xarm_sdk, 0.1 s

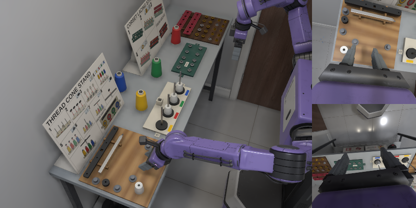R 379 -191 259, 0 0 -100, 0 100 0, 94. L 622 381 114, 54 -6 -84, -10 -100 0, 48. Base. Camera 405 960 1131, 19 -64 -75, -96 -29 0
right.set_servo_cartesian([379.0, -191.0, 259.3, 179.9, 0.1, -179.9])
right.set_gripper_position(850)
left.set_servo_cartesian([621.7, 381.2, 113.6, 179.8, -33.1, -5.6])
left.set_gripper_position(439)
base.move(0.0, 0.0, 0.0)

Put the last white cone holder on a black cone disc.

right.set_servo_cartesian([379.1, -190.9, 259.1, 179.9, 0.0, -179.9])
left.set_servo_cartesian([630.0, 444.3, 112.4, 180.0, -33.2, -5.5])
